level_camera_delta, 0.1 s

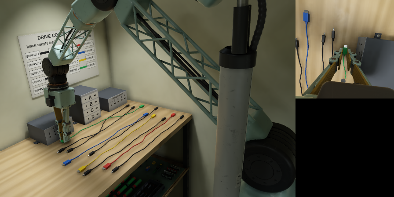R -426 584 1032, -4 100 -6, -82 1 58, 16. Base. Camera 613, -2 37 93, 100 5 0

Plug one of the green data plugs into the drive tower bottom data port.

R504469501500516500484 B500500500
